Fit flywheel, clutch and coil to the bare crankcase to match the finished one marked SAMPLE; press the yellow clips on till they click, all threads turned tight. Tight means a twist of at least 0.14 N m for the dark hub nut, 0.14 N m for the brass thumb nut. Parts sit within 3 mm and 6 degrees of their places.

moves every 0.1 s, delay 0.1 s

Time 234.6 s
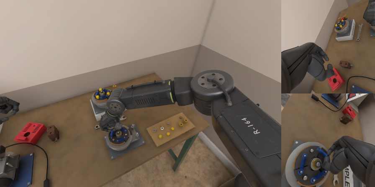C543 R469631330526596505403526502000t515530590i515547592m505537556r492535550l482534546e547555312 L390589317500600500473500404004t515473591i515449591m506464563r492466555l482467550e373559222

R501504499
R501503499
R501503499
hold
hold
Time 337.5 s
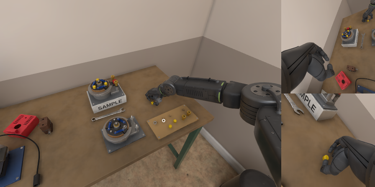C543 R516633374500600500432500574013t515521591i514558592m505536563r492534556l482533550e580562307 L390542317501600500473500404004t515473591i515449591m506464563r492466555l482467550e374532229

R501503499
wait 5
R500499499
hold
hold
hold
Rt500505500i500495500
R501499498
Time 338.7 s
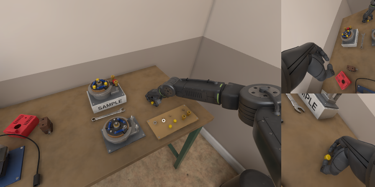C543 R516634374500600500432500574013t515521591i514558592m505536563r492534556l482533550e580563307 L390542317501600500473500404004t515473591i515449591m506464563r492466555l482467550e374532229

Ri501495500
Ri501495500
Ri501495500
Rt500501499i500495500
Rt500499499i500499499
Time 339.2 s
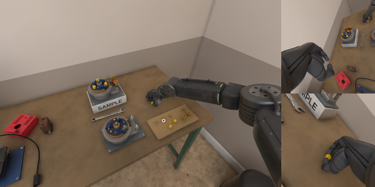C543 R516634374500600500432500573005t515526591i515550592m506536563r492534556l482533550e580562307 L390542317501600500473500404004t515473591i515449591m506464563r492466555l482467550e374532229

Rt500502498i500498498m500500498r500500499l500500499
Rt501504497i501496497m500500497r500500497l500500498
Rl501500498
Rt501505498i501495498m500500497l501500498
Rt499503500i500497499m500500497r500500498l501500498
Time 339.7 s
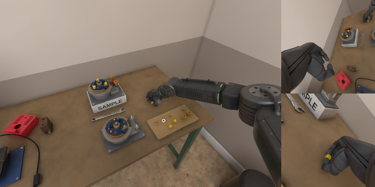C543 R516634374500600500432500574004t515526590i515549591m506536560r492534553l482533548e580562307 L390542317501600500473500404004t515473591i515449591m506464563r492466555l482467550e374532229

Rr500500498l500500498
Rm500500498r500500498l500500498
Rm500501498r500501498
hold
hold
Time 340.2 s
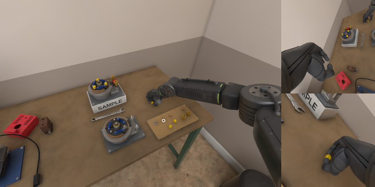C543 R516634374500600500432500574005t514526591i515549592m506537556r492534550l482533546e580562307 L390542317501600500473500404004t515473591i515449591m506464563r492466555l482467550e374532229

R501497499
R501495499
R501492499
R501490499
R501492499
Re499495501
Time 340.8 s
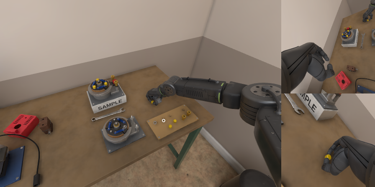C543 R516632374500600500432500573005t514526591i515549592m506537556r492534550l482533546e581561307 L390542317501600500473500404004t515473591i515449591m506464563r492466555l482467550e374532229

R501498499
hold
hold
hold
R499494495
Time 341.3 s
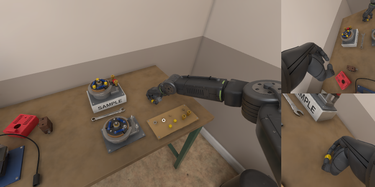C543 R516630374500600500432500574005t514526591i515549592m506537556r492534550l482533546e581559307 L390542317501600500473500404004t515473591i515449591m506464563r492466555l482467550e374532229

R496488491
R490484482500501500500
R484482474500502500500
R477481465t502503499i501496498l500501500
R472479457500503501500i501495498r499501499l500501499
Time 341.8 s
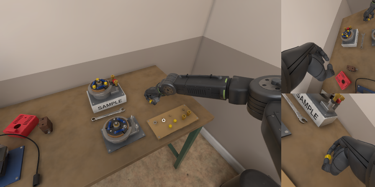C543 R511624367500600500433500575005t514526591i515549592m506537556r492534550l482533546e583554307 L390542317501600500473500404004t515473591i515449591m506464563r492466555l482467550e374532229

R468477450500503500500t501505498i501495497m500500499
R465475446500503500500i501494497m500500498r500501498l500501498
R464474444500503500500t500506497e492487503
R463474444500503501500t500507497i501494497r500501498e485485505
R464477445499503500500m500500499l500500499
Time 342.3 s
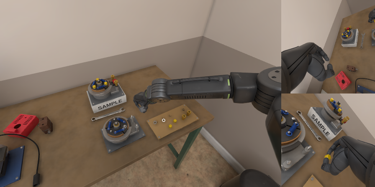C543 R498615348500600501437500577005t515526591i515549592m506537554r492536548l482535544e583550307 L390542317501600500473500404004t515473591i515449591m506464563r492466555l482467550e374532229

R466480448499502500500
R471486454499502500500
R476493461
R483503472500501500500
R490511483
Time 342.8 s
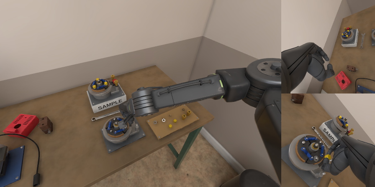C543 R485609328500600500439500579005t515526591i515549592m506537553r492536547l482535543e575546309 L390542317501600500473500404004t515473591i515449591m506464563r492466555l482467550e374532230

R496511492
Rt500504498i501495497
Rt500502499i501497498m500500501r500500501l500500501
Rm500500502
Rt500503499r500499502l501499502
